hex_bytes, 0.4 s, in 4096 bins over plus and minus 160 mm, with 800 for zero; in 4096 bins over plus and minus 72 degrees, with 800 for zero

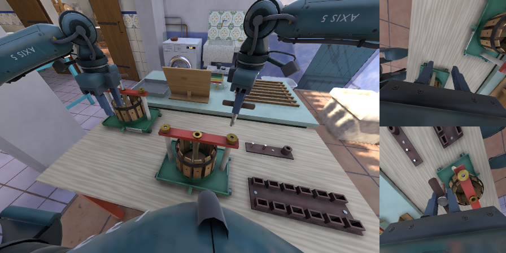R 149 224 328, 1 100 -1, -50 0 -87, 22. L -253 241 354, -2 100 -1, 15 1 99, 46. Base. Head 7 43. Camera 509, 0 68 73, 100 0 0

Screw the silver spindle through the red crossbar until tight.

500B576EF800800800FFF80080080080080080095E800800800800800
